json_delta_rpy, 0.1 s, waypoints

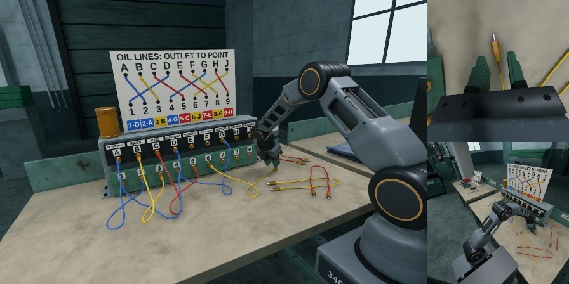R -43 -542 53, -42 -12 -90, -31 95 1, 31. Base. Camera 550 180 452, -38 -88 -30, -91 41 -5

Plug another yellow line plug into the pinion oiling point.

{"arm": {"position": {"x": -2.1, "y": -0.7, "z": -4.9}, "rotation": {"roll": -0.2, "pitch": 0.0, "yaw": 0.1}}}
